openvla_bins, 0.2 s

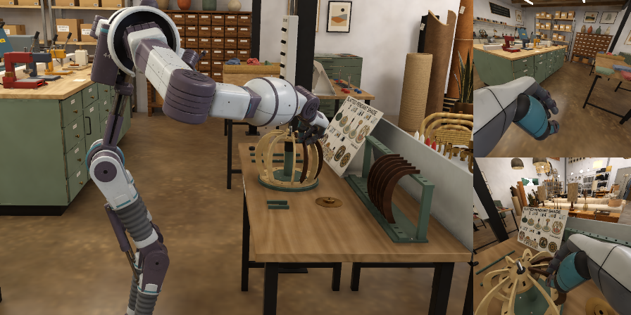R 244 -68 1713, -26 62 74, 90 -13 42, 0, tips 22 45 154, 30 66 154, 6 66 153. L -220 -393 2605, 39 63 67, 70 27 -66, 14, tips 22 -41 153, 34 -75 155, 9 -75 154. Base. Camera 1437, 2 -96 -29

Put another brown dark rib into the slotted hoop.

128 129 128 128 128 128 0 128 128 128 128 128 128 128 128 128 128 128 128 128 128 128 29 128 128 128 128 128 128 128 128 128 128 128 128
